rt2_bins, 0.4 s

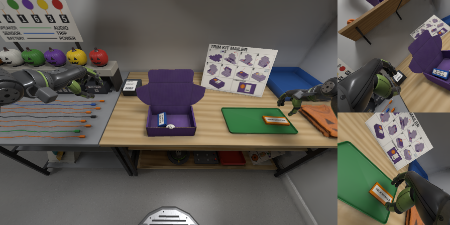R 563 -578 127, 0 -16 -99, 100 2 0, 53, tips 15 13 124, 24 81 126, 6 81 126, -10 40 66, -21 39 59. L 485 271 297, 42 -18 -89, -82 34 -46, 35, tips 15 -22 124, 24 -72 126, 6 -72 125, -10 -40 66, -21 -39 60. Base. Head 0 46. Camera 103 0 574, 69 0 -72, 1 -100 0

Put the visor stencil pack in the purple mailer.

0 128 107 128 126 129 114 114 128 128 128 128 128 128 128 128 128 128 128 128 128 128 128 128 128 128 128 128 128 161 128 128 128 128 128 128 128 128 128 128 128 128 128 128 128 128 128 128 128 128
